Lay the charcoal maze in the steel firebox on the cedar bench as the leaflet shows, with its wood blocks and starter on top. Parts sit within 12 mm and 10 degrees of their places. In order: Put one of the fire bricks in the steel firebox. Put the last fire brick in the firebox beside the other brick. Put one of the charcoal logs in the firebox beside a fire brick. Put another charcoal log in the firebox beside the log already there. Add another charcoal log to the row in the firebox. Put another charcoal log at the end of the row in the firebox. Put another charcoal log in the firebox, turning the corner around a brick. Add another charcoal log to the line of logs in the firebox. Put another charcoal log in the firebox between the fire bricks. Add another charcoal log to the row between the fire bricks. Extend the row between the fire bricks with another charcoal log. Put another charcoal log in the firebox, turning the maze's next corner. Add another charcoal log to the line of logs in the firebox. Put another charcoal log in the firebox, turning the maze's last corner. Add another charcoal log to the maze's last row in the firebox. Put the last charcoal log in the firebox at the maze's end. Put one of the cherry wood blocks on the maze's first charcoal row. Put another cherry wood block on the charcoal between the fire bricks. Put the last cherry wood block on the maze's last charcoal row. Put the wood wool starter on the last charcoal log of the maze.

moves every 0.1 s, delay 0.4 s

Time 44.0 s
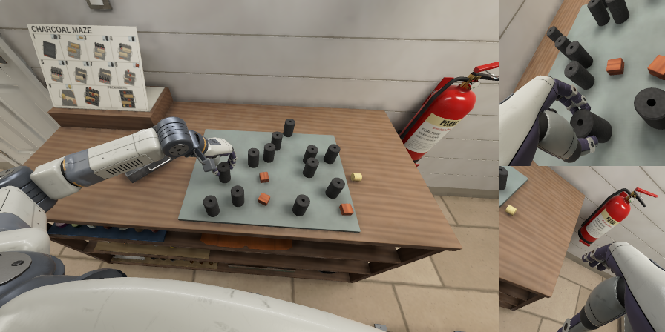C552 R642583283500600500520500598096t515488623i521606624m504606625r487607622l472604602e627585196 L478625349500600500427500432033t515479624i524431626m506430625r490460560l479461555e384583298 E512552

L456495535
L456498536r499499499l500499499
L456500537e497492499
L456500537
L455500536r500498499l500499500
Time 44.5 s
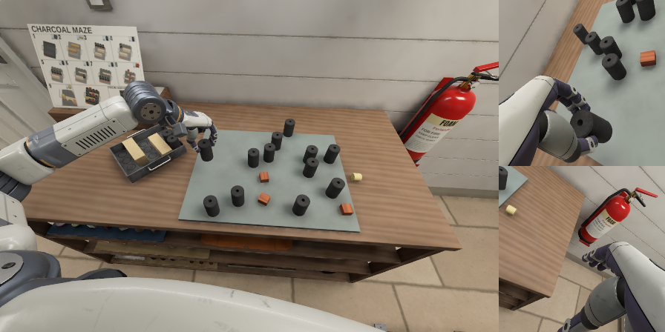C552 R642583283500600500520500598096t515488623i521606624m504606625r487607622l472604602e627585196 L461611362500600500427500432033t515479624i524431626m506430626r491459557l479460552e379574296 E512552

L455500536
L457500536
L457500536
L457500535
L459499533
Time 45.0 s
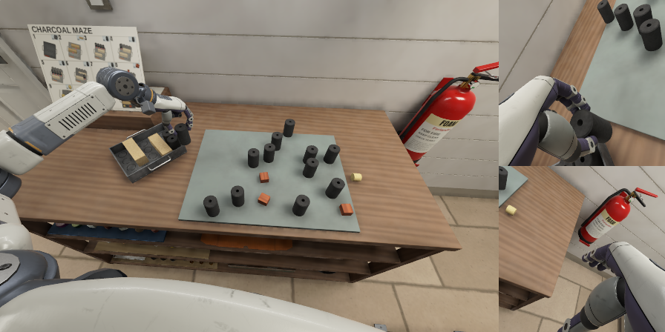C552 R642583283500600500520500598096t515488623i521606624m504606625r487607622l472604602e627585196 L439611381501600500427500432033t515479624i524431626m506430626r490458556l478459551e378571296 E512552

L467499526
L478500518
L489500509
hold
hold
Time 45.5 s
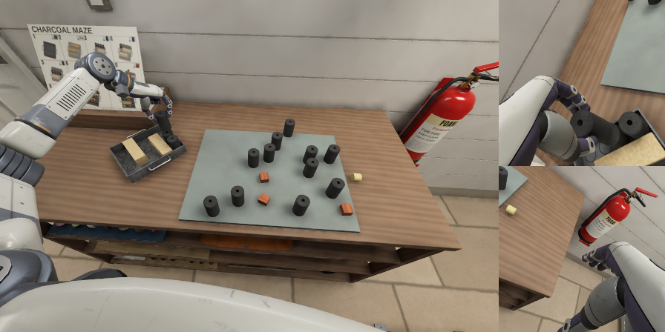C552 R642583283500600500520500598096t515488623i521606624m504606625r487607622l472604602e627585196 L417611398501600500427501432033t515479624i524431626m506430626r490457556l478458551e385572304 E512552

hold
L500506500
L500513500
L500521500501500500500
L500526500
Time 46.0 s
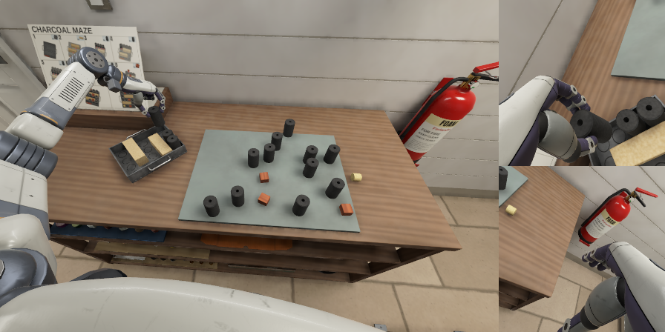C552 R642583283500600500520500598096t515488623i521606624m504606625r487607622l472604602e627585196 L411611403501600500427500432033t515479624i524431626m506430626r490457556l478458551e388571308 E512552

L500530499
L500529499
L501525499
L502521499e501504498
L501515499501500500500e500503500
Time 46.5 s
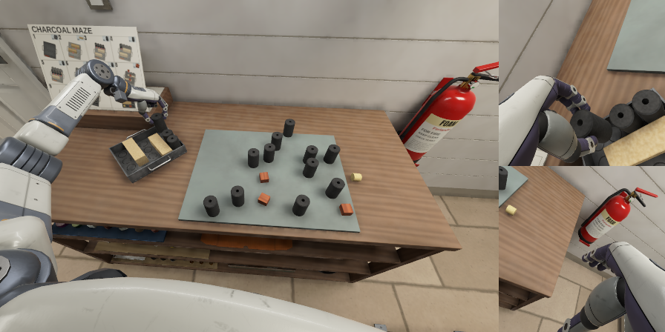C552 R642583283500600500520500598096t515488623i521606624m504606625r487607622l472604602e627585196 L411620403500600501427501432033t515479624i524431626m506430626r490457556l478458551e389574307 E512552

L500510499
L500505500
hold
hold
Lt501484497i499508498m500508497
